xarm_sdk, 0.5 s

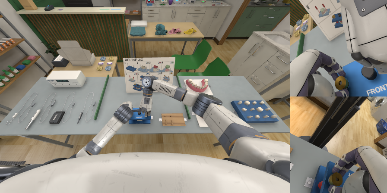R 431 -21 95, 0 0 -100, -99 17 0, 22, tips 15 28 125, 24 65 126, 6 65 126, -10 40 66, -22 40 59. L 428 103 96, 0 -1 -100, -99 -17 0, 23, tips 15 -27 124, 24 -65 126, 7 -66 125, -10 -40 66, -21 -39 59. Base. Head 0 54. Camera 122 1 713, 58 0 -81, 0 -100 0
right.set_servo_cartesian([430.9, -20.6, 95.1, -179.9, -0.2, -99.9])
right.set_gripper_position(194)
right.move_thumb(15.0, 28.3, 124.7)
right.move_index(24.2, 65.1, 126.0)
right.move_middle(6.3, 65.4, 126.1)
right.move_ring(-9.7, 40.5, 66.3)
right.move_little(-21.5, 39.7, 59.1)
left.set_servo_cartesian([428.1, 103.4, 96.4, 179.9, -0.6, -80.2])
left.set_gripper_position(203)
left.move_thumb(15.2, -27.2, 124.2)
left.move_index(24.3, -64.7, 126.0)
left.move_middle(6.6, -65.5, 125.1)
left.move_ring(-9.8, -40.2, 66.1)
left.move_little(-21.0, -39.3, 59.4)
base.move(0.0, 0.0, 0.0)
head.move(0.1, 54.3)

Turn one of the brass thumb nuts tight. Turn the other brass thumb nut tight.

right.set_servo_cartesian([431.1, -21.5, 95.0, -179.9, -0.2, -133.6])
right.set_gripper_position(43)
right.move_thumb(17.0, 42.8, 120.1)
right.move_index(23.1, 57.6, 123.0)
right.move_middle(6.4, 56.4, 122.5)
right.move_ring(-9.7, 40.5, 62.0)
right.move_little(-20.5, 39.7, 56.1)
left.set_servo_cartesian([427.6, 103.6, 95.6, 180.0, 0.1, -114.5])
left.set_gripper_position(46)
left.move_thumb(16.3, -39.8, 121.3)
left.move_index(22.2, -55.9, 123.5)
left.move_middle(5.7, -59.5, 123.3)
left.move_ring(-9.8, -40.2, 63.1)
left.move_little(-21.0, -39.3, 56.4)
base.move(0.0, -0.1, 0.0)
